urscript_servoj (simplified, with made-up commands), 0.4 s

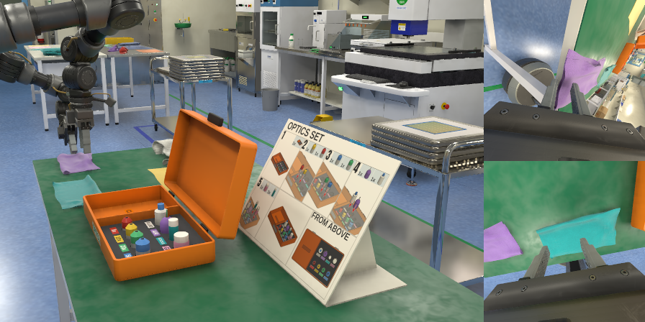R joints 104 25 -125 130 -59 -8 31, 392 -198 132, 0 0 -100, -38 -93 0, 60. L joints 69 17 -106 32 -64 57 -94, 556 181 10, -29 -71 -64, -24 -60 77, 26. Torso joints 786. Base. Camera -403 -1617 543, 69 67 -28, 69 -72 0
right: servoj([1.8159, 0.4286, -2.1903, 2.2613, -1.0295, -0.1347, 0.5428])
right: rq_move(117)
left: servoj([1.2014, 0.3013, -1.8534, 0.5637, -1.1240, 0.9954, -1.6477])
left: rq_move(195)
set_torso([0.786])
set_base([0.000, 0.000, 0.0000])

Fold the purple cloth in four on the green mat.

left: servoj([1.2021, 0.3076, -1.8294, 0.5788, -1.1377, 0.9725, -1.6490])
left: rq_move(225)
set_base([0.000, 0.000, 0.0001])
